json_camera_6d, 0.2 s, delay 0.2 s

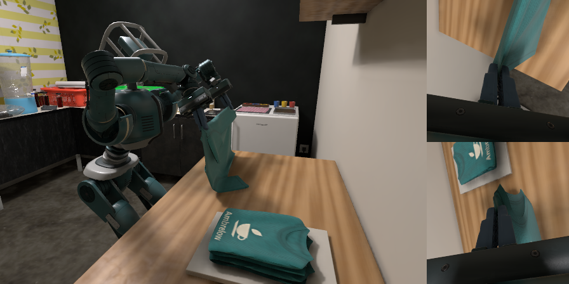R -32 -48 820, 31 89 -34, -82 43 38, 4. L 76 -159 1172, 51 86 9, -81 44 39, 4. Base. Camera 1223, 0 -96 -29
{"right": {"position": [-0.032, -0.048, 0.820], "rotation": [-0.486, -0.159, -0.859, -0.817, 0.430, 0.383], "gripper": 0.004}, "left": {"position": [0.076, -0.159, 1.172], "rotation": [-0.289, 0.271, -0.918, -0.811, 0.440, 0.385], "gripper": 0.004}, "base": [0.000, 0.000, 0.000]}

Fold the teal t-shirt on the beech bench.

{"right": {"position": [-0.042, -0.043, 0.824], "rotation": [-0.474, -0.169, -0.864, -0.835, 0.397, 0.380], "gripper": 0.000}, "left": {"position": [0.066, -0.153, 1.176], "rotation": [-0.289, 0.272, -0.918, -0.828, 0.410, 0.382], "gripper": 0.001}, "base": [0.000, 0.000, 0.000]}
